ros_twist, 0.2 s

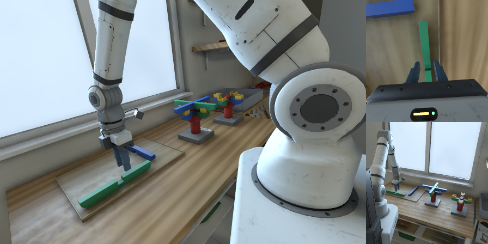R 524 -42 74, 1 0 -100, -92 38 -1, 33. Base. Camera 150 319 371, 36 -87 -35, -93 -35 -11

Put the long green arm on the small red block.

twist: {linear: {x: 0.001, y: 0.000, z: -0.046}, angular: {x: 0.00, y: 0.00, z: 0.00}}
gripper: {position: 0.033}
cmd_vel: {linear: {x: 0.000, y: 0.000}, angular: {z: 0.00}}
